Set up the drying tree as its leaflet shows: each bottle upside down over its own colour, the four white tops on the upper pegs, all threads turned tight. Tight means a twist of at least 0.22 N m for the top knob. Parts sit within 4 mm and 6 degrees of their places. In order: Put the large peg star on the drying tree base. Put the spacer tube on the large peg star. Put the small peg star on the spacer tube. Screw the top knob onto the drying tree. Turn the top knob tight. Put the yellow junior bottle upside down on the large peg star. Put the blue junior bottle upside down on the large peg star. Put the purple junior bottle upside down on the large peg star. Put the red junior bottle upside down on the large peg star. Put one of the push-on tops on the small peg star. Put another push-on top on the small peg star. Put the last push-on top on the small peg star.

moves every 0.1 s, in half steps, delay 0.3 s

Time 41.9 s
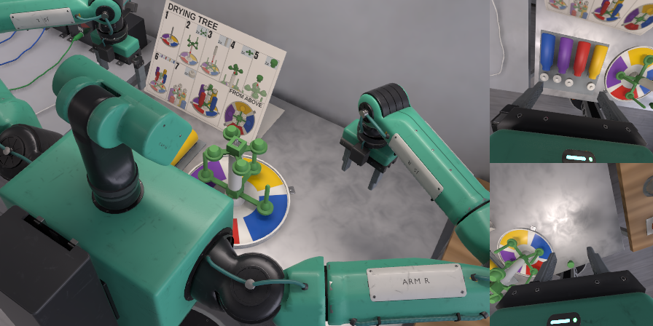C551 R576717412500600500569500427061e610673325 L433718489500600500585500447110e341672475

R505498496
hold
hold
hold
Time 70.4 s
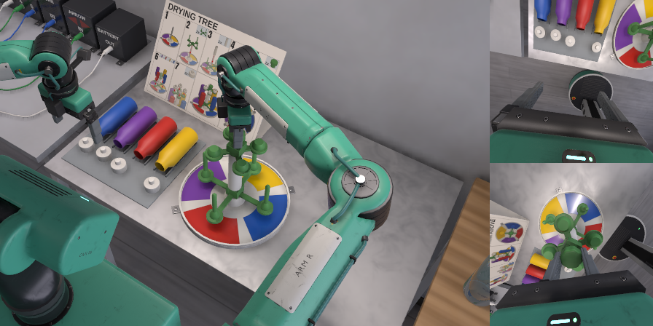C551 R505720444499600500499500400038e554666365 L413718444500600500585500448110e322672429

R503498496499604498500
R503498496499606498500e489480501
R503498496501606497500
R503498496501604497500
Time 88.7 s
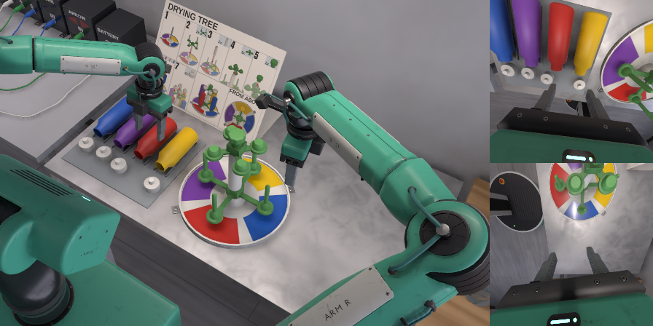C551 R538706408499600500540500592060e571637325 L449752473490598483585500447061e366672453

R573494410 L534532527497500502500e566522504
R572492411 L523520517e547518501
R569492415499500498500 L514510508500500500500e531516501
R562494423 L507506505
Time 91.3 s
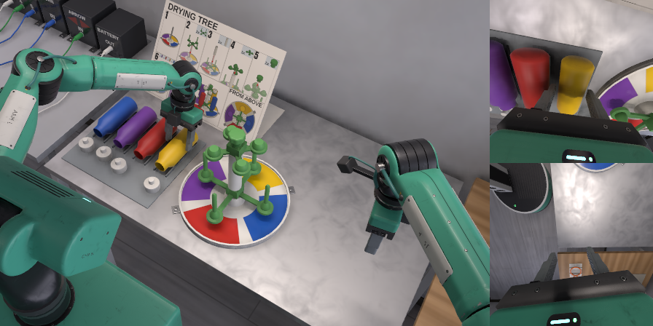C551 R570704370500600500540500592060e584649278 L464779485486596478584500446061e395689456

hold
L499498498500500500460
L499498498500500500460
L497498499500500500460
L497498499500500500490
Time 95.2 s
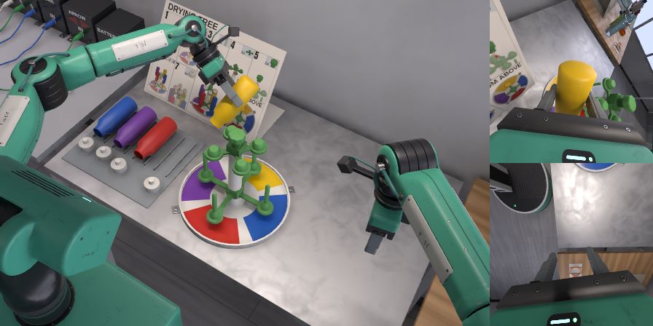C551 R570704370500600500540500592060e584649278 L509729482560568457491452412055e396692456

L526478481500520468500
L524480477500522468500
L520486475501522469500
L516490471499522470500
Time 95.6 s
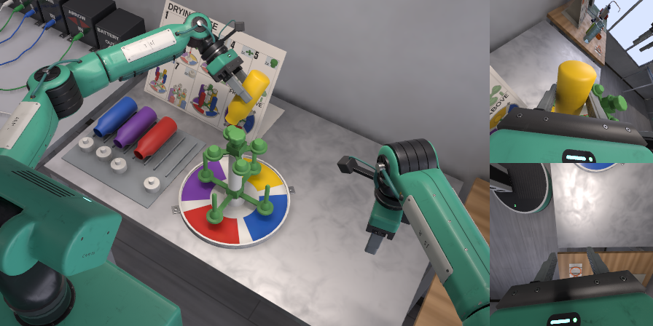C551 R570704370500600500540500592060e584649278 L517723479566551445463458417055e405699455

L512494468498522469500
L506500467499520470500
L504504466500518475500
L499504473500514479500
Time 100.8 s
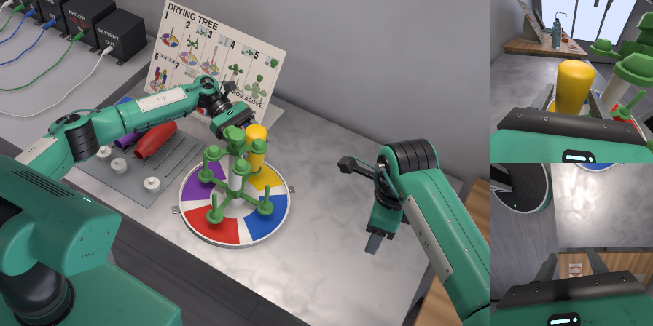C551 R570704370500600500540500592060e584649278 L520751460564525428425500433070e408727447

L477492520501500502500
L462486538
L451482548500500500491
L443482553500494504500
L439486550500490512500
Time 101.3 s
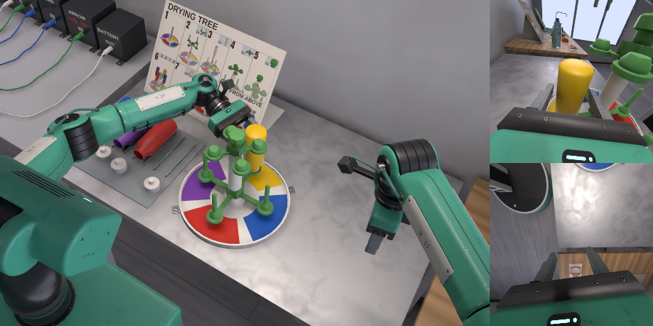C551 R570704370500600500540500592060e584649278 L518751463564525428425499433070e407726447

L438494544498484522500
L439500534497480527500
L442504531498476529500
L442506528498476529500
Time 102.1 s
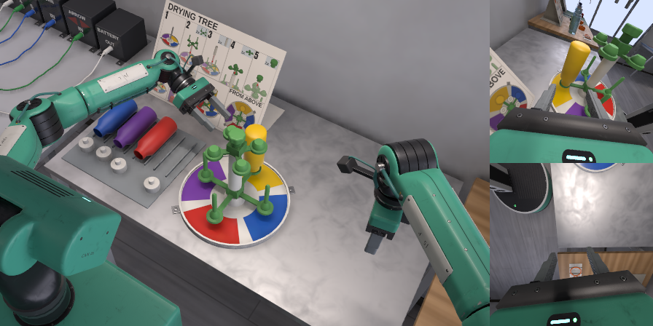C551 R570704370500600500540500592060e584649278 L494749481569541441443481420061e385719452

L443506525499476531500e458462503
L441504526499476531500
L441504526498476529500
L443506525498478529500
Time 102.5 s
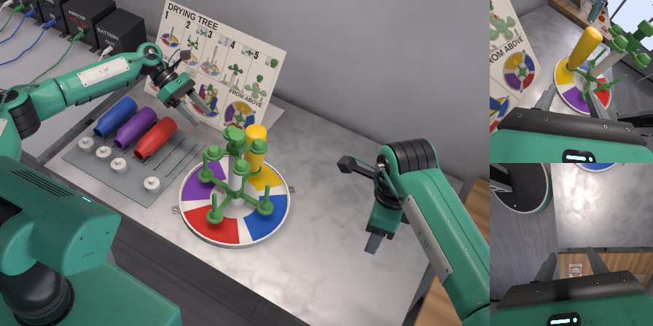C551 R570704370500600500540500592060e584649278 L482751487568555452463469412061e374712453

L441506526497478531500
L441504526496478530500
L440504524498476529500
L439504523499476531500
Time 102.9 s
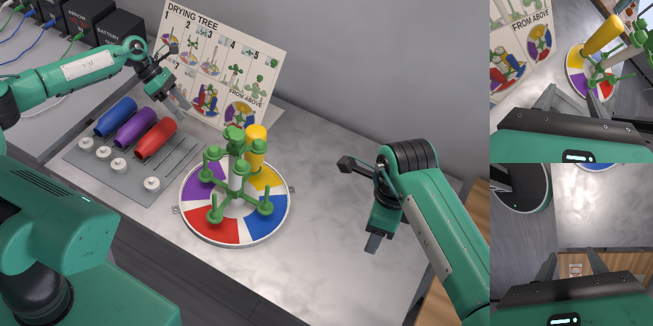C551 R570704370500600500540500592060e584648278 L468753493560571464490461408061e364704452

L439504523499478531500
L440504524496478530500
L440506524496476530500
L440504524499476531500
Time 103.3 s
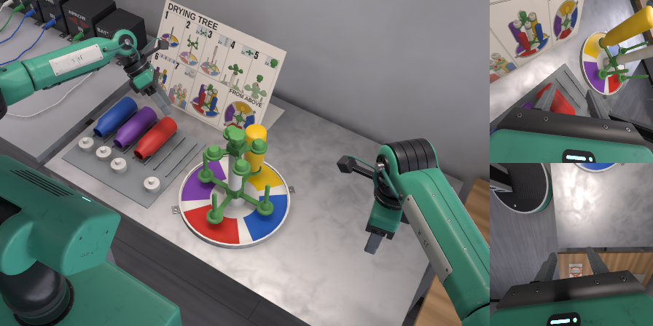C551 R570704370500600500540500592060e584648278 L457754498551581471513460409061e360700452

L438504524499476531500
L438504521497478531500
L441504522496478530500e512478505
L443504521498476529500
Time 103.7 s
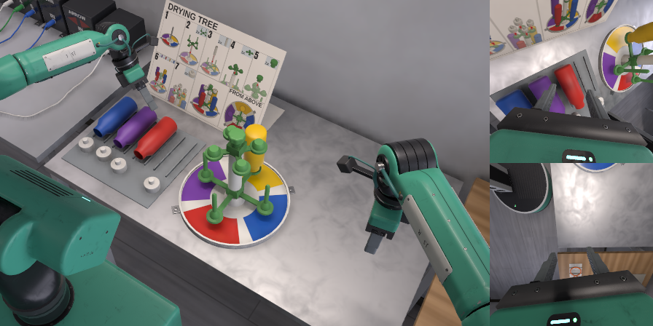C551 R570704370500600500540500592060e584648278 L442755505534591478540465415061e357695451

L445506520499476531500
L444508518497478531500
L450512517498478529500
L455516514498478529500
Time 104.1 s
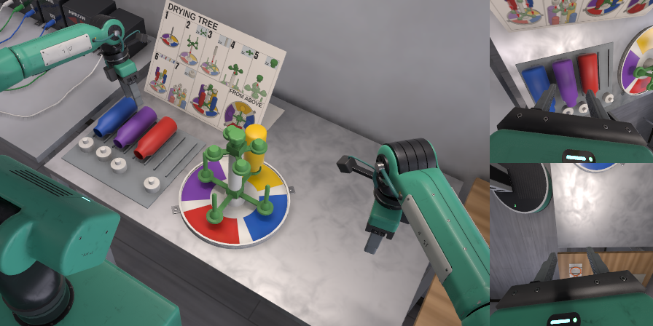C551 R570704370500600500540500592060e584648278 L431756509519596480558472424061e357691452

L462522510498478529500
L470522508499480526500
L480520505497486520500
L489518501499490514500
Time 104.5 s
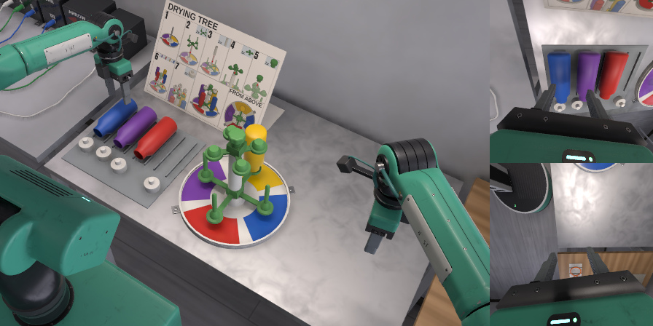C551 R570704370500600500540500592060e584648278 L420759513501598480575486436061e361690453

L495512498500492509500
L498508497500496504500
L498504497499498503500
hold
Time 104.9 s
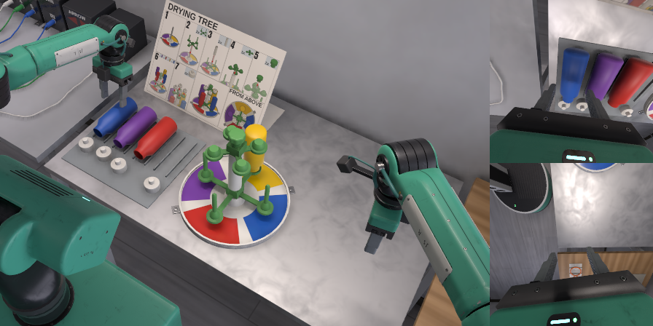C551 R570704370500600500540500592060e584648278 L415764515488597478584498445061e366691454

L499498498501500502500
L499498498
hold
L499498498
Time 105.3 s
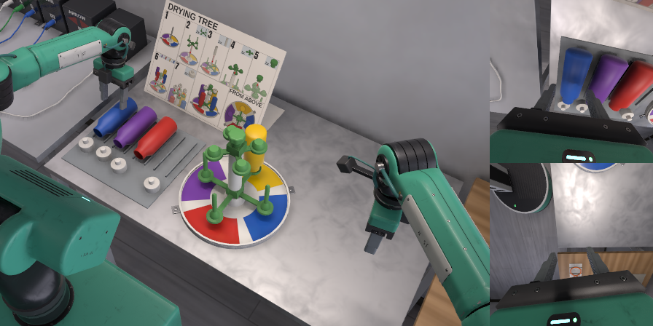C551 R570704370500600500540500592060e584648278 L415766515486596477585500447061e367692454

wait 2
L503512498
L506528499502502499500
L505548502
L504560500
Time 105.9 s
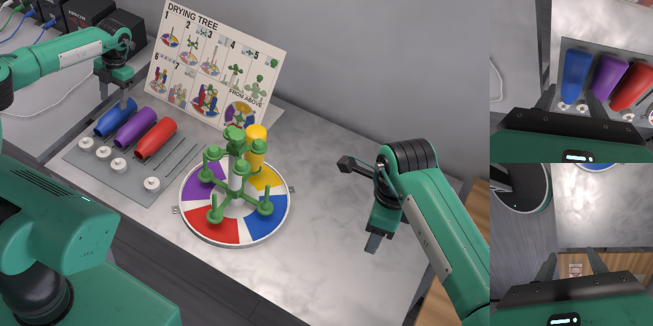C551 R570704370500600500540500592060e584648278 L415766515486596478585500447061e368693454

L502556499
L499538498
L499518498
hold
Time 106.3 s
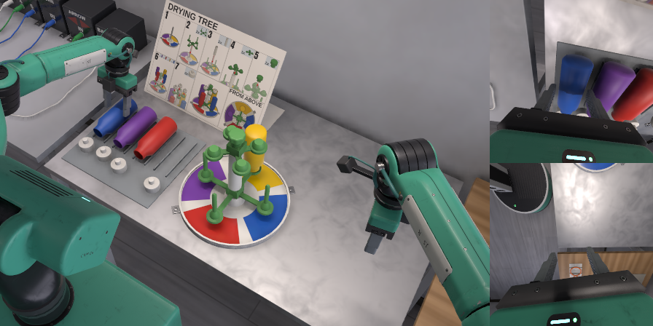C551 R570704370500600500540500592060e584648278 L416775515486597478584500446061e370697455

hold
L501496497500500500460
L499498498499500498460
L499498498500500500490
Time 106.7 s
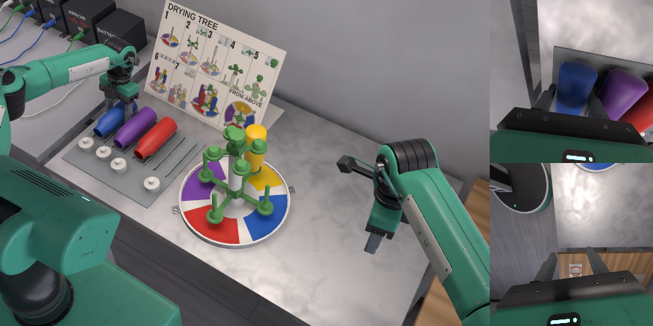C551 R570704370500600500540500592060e584648278 L416781515486597478584500446061e372699455

L498498497500500500490
L498498497500500500490
hold
hold
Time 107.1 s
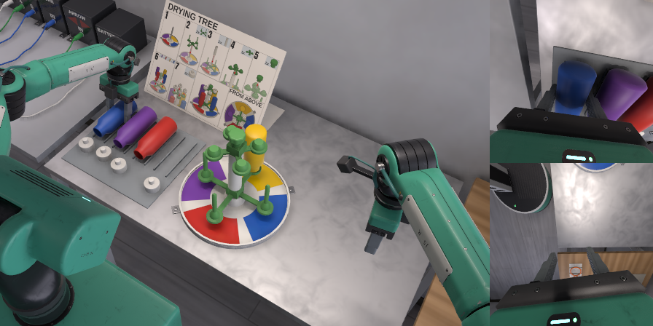C551 R570704370500600500540500592060e584648278 L416781515486597478584500446055e372700455

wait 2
L499482498
L499466498
L496446493503500498500
L490432483506500499500
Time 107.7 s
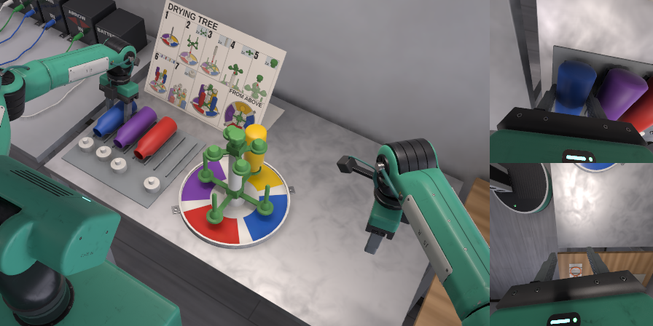C551 R570704370500600500540500592060e584648278 L416780515486596478584500446055e371699455

R498498497 L483418466511498496500
L483412450516496496500
L495410438520496495500e417454471
L514414435522496494500e434458473
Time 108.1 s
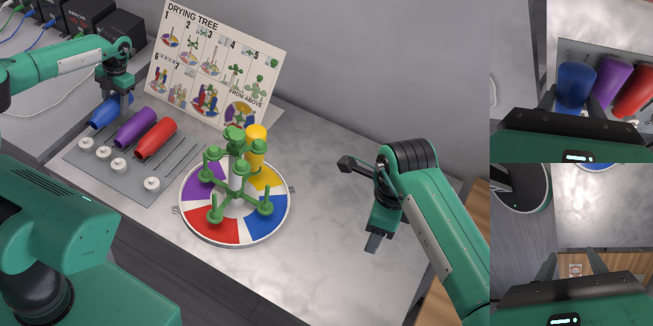C551 R570704370500600500540500592060e584648278 L415769513487597482584501446055e365694454

L533420433524496493500
L549428431524496493500
L562436431524496493500
L570444433524496493500
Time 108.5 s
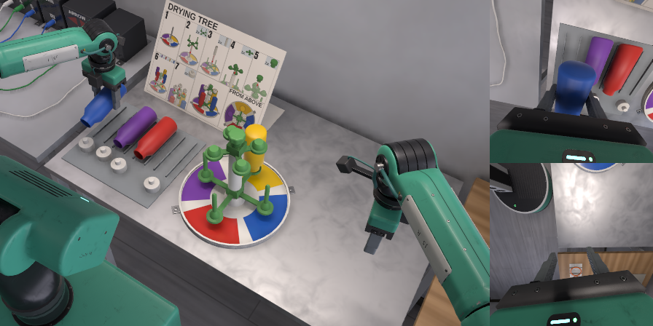C551 R570704370500600500540500592060e584648278 L417749498492600500586507450055e344683446

L577452436522496494500
L582454438521496493500
L584454437521496493500e552474519
L584456437522496494500e562468520
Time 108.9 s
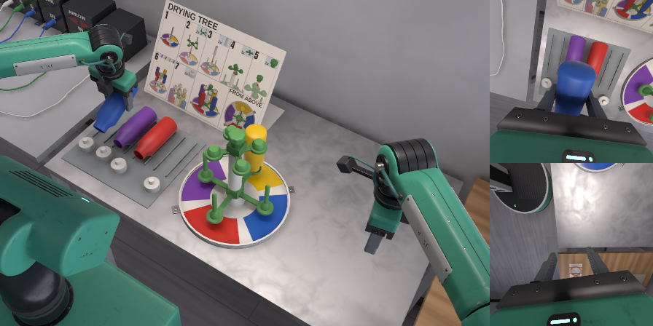C551 R570704370500600500540500592060e584648279 L431737485496598518588512454055e345679446

L582456438522496494500e569470521
L582456438522496494500e575472520
L582456438522498494500e583468517
L582456438520498495500e590464513
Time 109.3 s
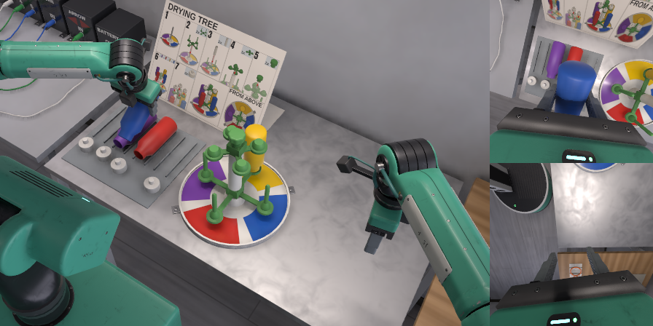C551 R570704370500600500540500592060e584648279 L450727472500594534590515459055e356673450

L584454437521496493500
L579456437521496493500
L579454437522496494500
L579456437522496494500
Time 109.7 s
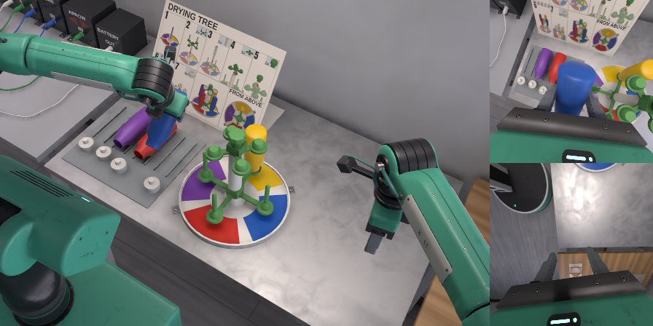C551 R570704370500600500540500592060e584649279 L468718459503587549592518464055e376666453

L582456438522496494500e614454477
L582454438522498494500e613430460
L581456436524498493500e612414442
L581458436524496493500e611416428
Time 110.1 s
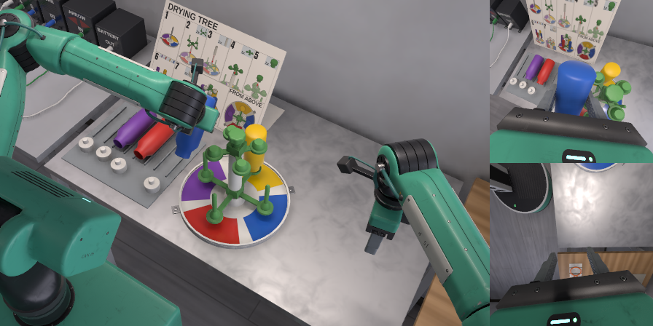C551 R570704370500600500540500592060e584648278 L483710447504579562593519469055e393660452

L585466438526496492500e613424416
L587476442529496490500e616444409
L584494450534496490500e616458400
L581512461536494491500e617486402
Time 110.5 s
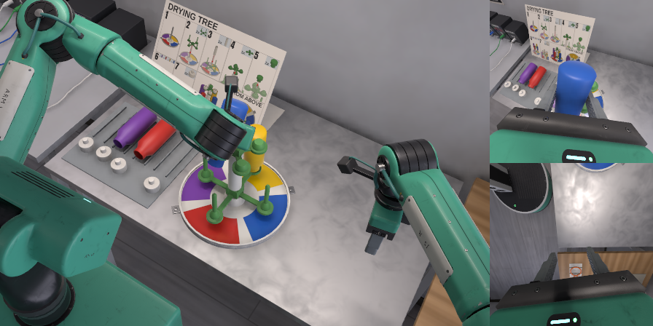C551 R570704370500600500540500592060e584648278 L502701434505566575595520476055e418643440

L569536480538494490500
L554560495535496489500
L535576513532496491500
L517580522527496491500e562578488
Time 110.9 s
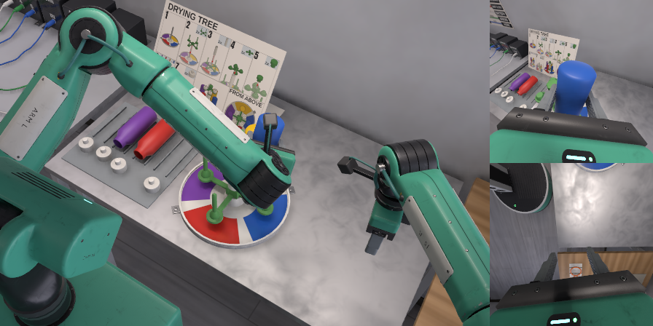C551 R570705370500600500540500592060e584648279 L521701425505544590597519485055e443634420

L506566522519498494500
L500546516512498498500
L496528509506498499500
L497516506503500498500
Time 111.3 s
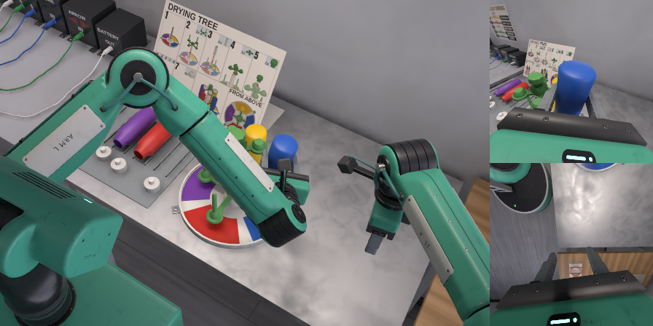C551 R570704370500600500540500592060e584648279 L528717428505522597598516492055e460646412

L496508505502500499500
L495506503
hold
hold
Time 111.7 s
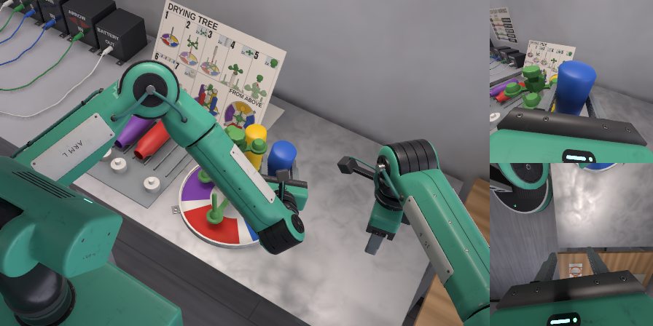C551 R570704370500600500540500592060e584648279 L528723430504517598599515493055e464653412

L497498499
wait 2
L496506509
L495514519
L494532517
L495550507
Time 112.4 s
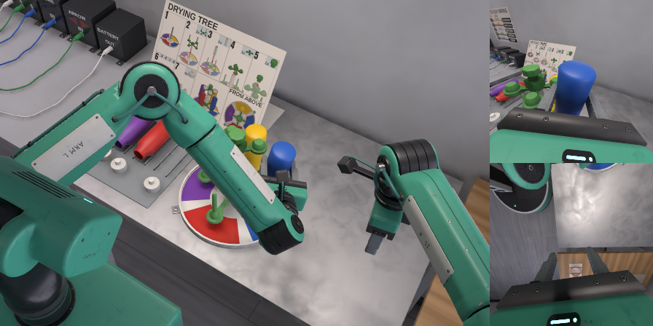C551 R570704370500600500540500592060e584648279 L528723430504517598599515493055e464654412

L496566500501500497500
L494570501497498495500e508578523
L485564506491500489500e493568536
L477554513486500480500e482546538
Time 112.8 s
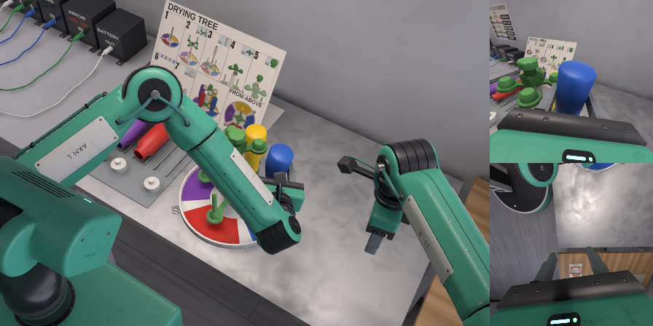C551 R570704370500600500540500592060e584648279 L528731434504517598599515493055e465658413

L479540512489500481500
L485532506493500488500
L492526502496500493500
L494522501
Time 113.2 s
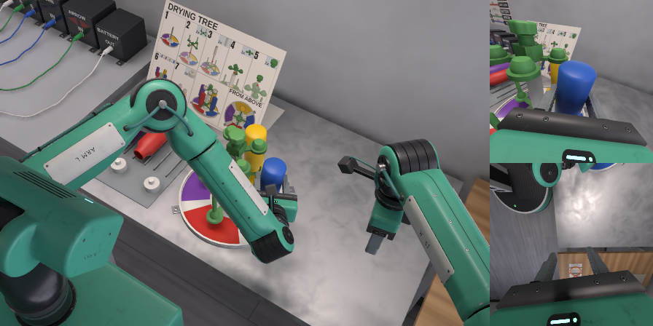C551 R570705370500600500540500592060e584648279 L525745435505522597600506493055e464671420

L495512503
hold
hold
hold
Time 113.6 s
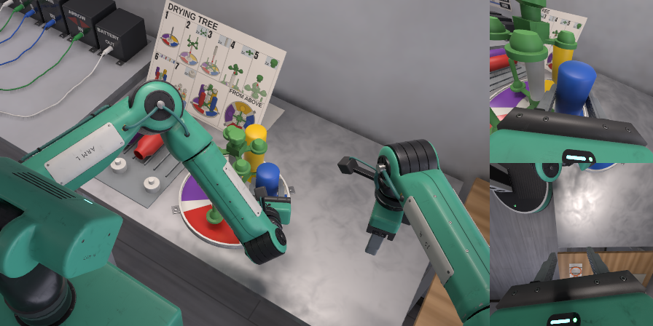C551 R570704370500600500540500592060e584648279 L524751436507525597600499493055e462675422

L498498501500500500500
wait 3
L497498499
hold
hold
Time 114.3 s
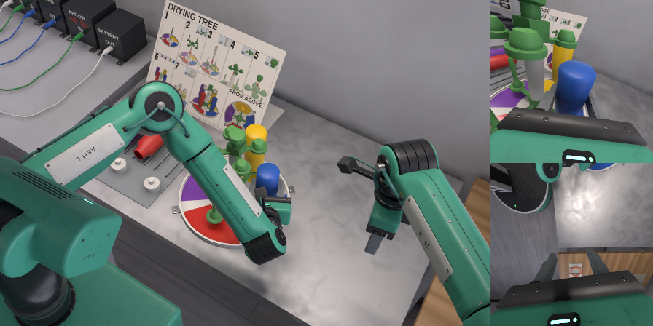C551 R570704370500600500540500592060e584648279 L524751436507525596600499493055e462675422

hold
L497498499500500500515
hold
hold
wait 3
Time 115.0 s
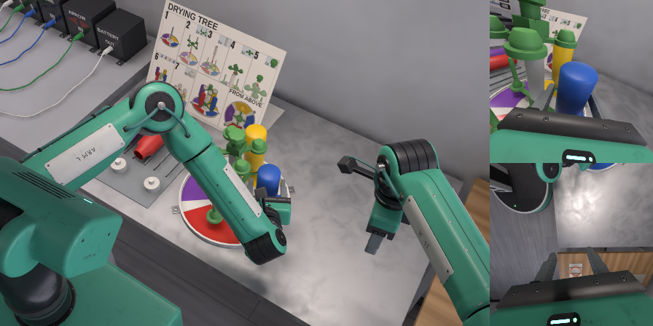C551 R570704370500600500540500592060e584648279 L524751436507525597600499493070e462675422

hold
hold
hold
hold
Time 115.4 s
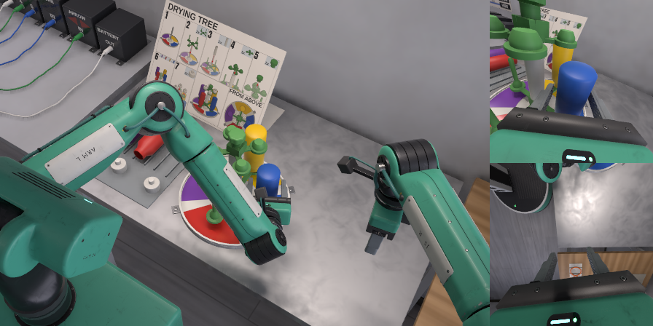C551 R570704370500600500540500592060e584648279 L524751436507525597600499493070e462675422

hold
L495496487499500503500
L492494470
L491486448
L491476431497500499500
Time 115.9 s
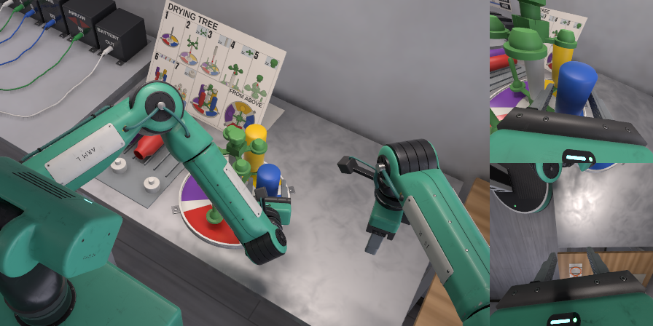C551 R570704370500600500540500592060e584648279 L524751436507525597600499493070e462675422

L488458422490502503500
L482442423482504505491
L464442440474506508500
L442448462469508510500e451434532
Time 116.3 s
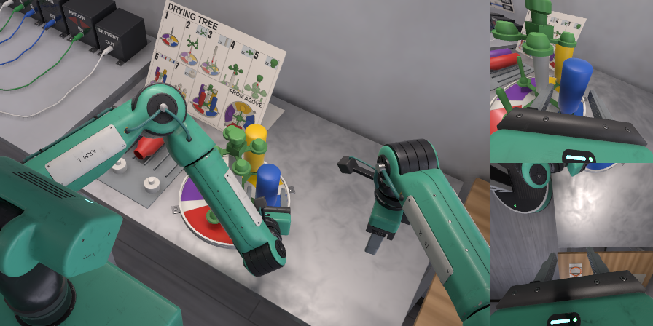C551 R570704370500600500540500592060e584648279 L523748426507526596600500493070e465674419

L419468495467510511500e430432546
L404488522467508511500e403462576
L401506544467508511500
L406516557471506509500
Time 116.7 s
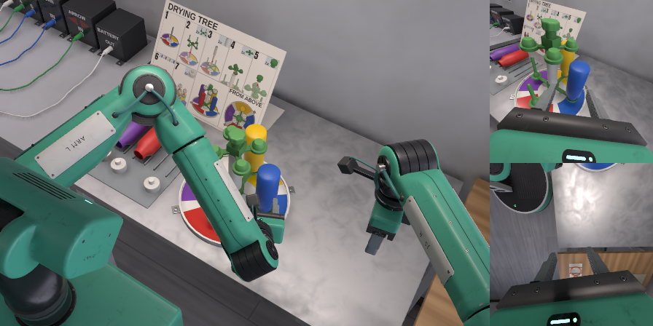C551 R570704370500600500540500592060e584648279 L514736412510546588599505487061e455659425

L406518562474506508500
L406520562475506509500e370500559
L406522562475506509500e363498550
L406522562475506509500
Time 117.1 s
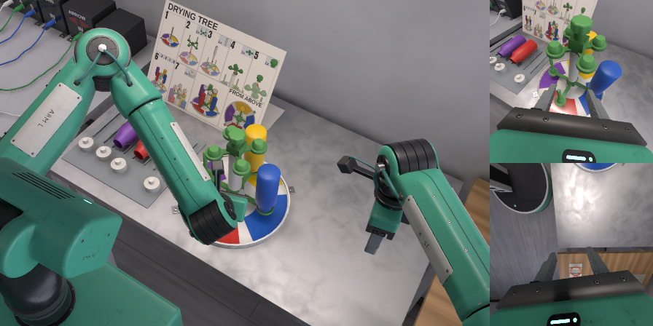C551 R570704370500600500540500592060e584649279 L494738422510565575598508480061e429658442

L408520561477506508500
L407520564474506508500e348514519
L408520561474506508500e352514506
L406520562477506508500e357522495
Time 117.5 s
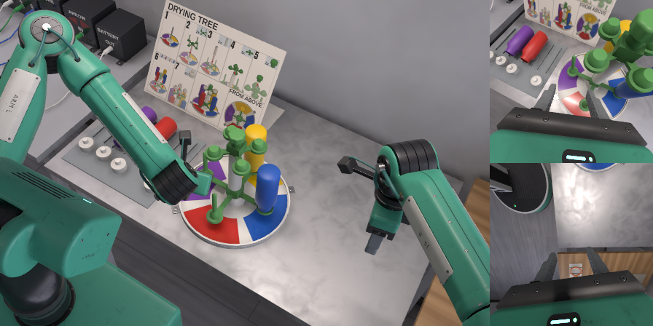C551 R570704370500600500540500592060e584649278 L476742433509577563596510474061e406658450

L405522560477506508500e368524485
L408518561477506508500e377522477
L413518565475506509500e385536475
L416522568474506510500e406540475
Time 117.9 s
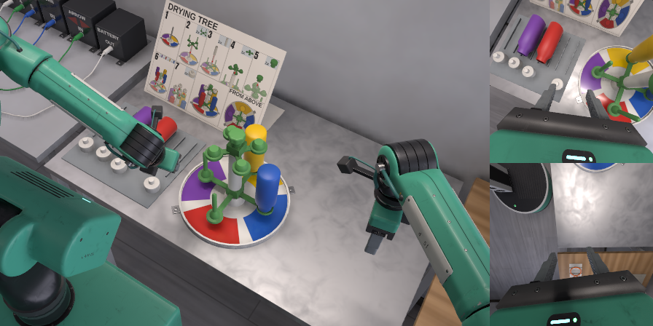C551 R570705370500600500540500592060e584649278 L457747446507588547594510467061e373662452

L421524572472508511500e430530478
L430524579471508510500e457524485
L442526585469508510500e490518499
L459526590469508510500e523508512
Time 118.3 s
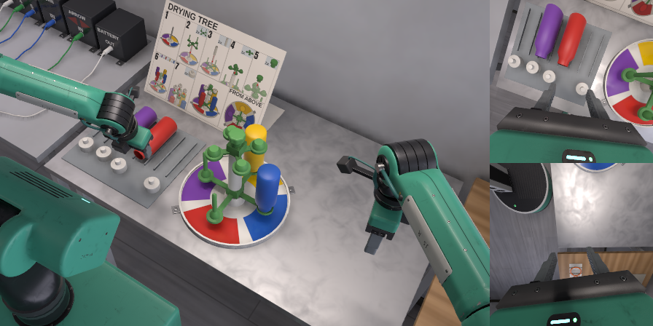C551 R570704370500600500540500592060e584649278 L438752460502596529592509461061e348669446

L479528592469510510500
L495526597469510510500
L513526589472508511500
L525522580477506508500
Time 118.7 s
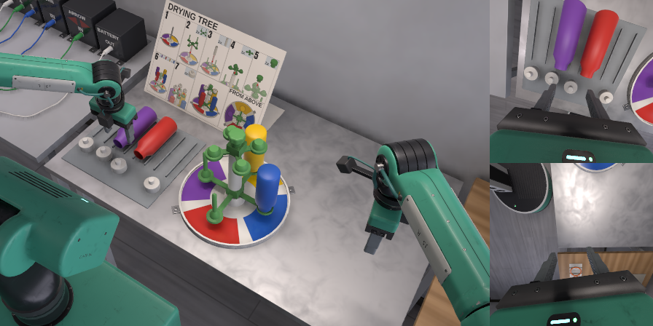C551 R570704370500600500540500592060e584649278 L425758478496600506589506454061e344673445

L528516558483506507500
L521510537489504504500
L514504522495502503500
L510502513498502501500
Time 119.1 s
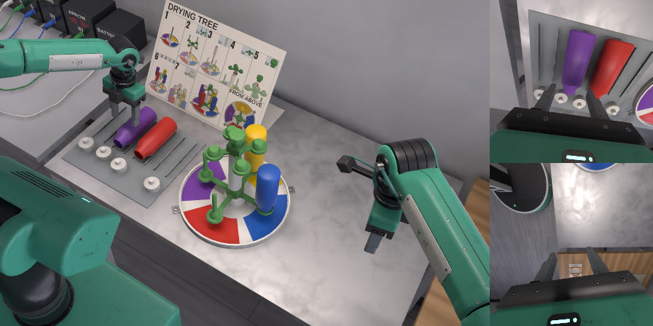C551 R570704370500600500540500592060e584649278 L427764500488598483585501448061e368679454

L506500506
L503500505
L501500502501500502500
hold
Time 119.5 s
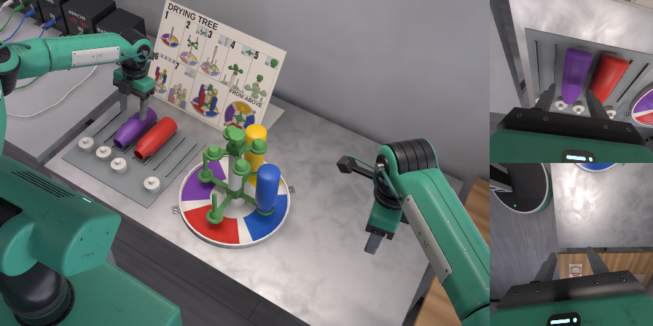C551 R570704370500600500540500592060e584649278 L430766504486597478584500446061e374681455

hold
hold
L501510497499500498500
L503528496
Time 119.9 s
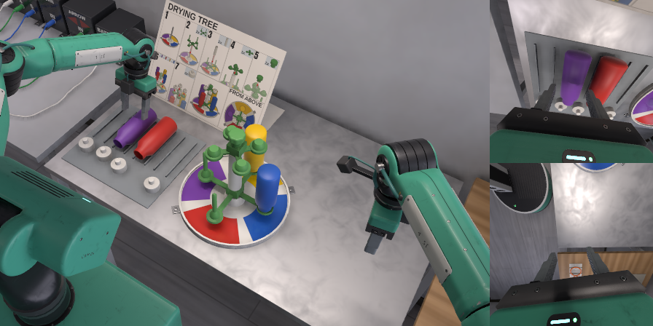C551 R570704370500600500540500592060e584649278 L431766505485597478584501446061e376681455

L503550496
L501560497
L499554498
L499536498500500500500
